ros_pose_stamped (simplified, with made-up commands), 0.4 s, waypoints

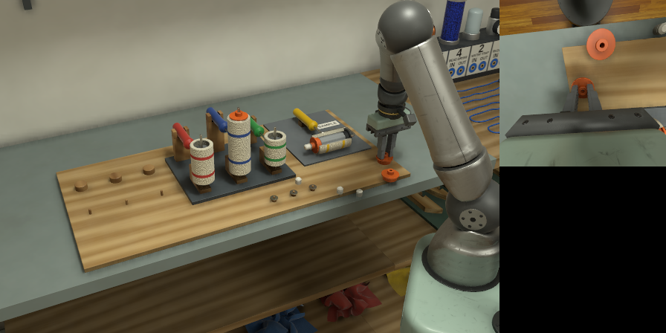R 261 -338 41, 0 -1 -100, 71 70 -1, 17. Base. Camera 144 995 825, 30 -79 -54, -94 -35 -1
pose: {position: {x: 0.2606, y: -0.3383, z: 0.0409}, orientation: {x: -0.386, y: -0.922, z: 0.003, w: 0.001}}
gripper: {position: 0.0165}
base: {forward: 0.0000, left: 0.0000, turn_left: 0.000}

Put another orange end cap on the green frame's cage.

pose: {position: {x: 0.2695, y: -0.3331, z: 0.0715}, orientation: {x: -0.386, y: -0.923, z: 0.000, w: -0.001}}
gripper: {position: 0.0096}
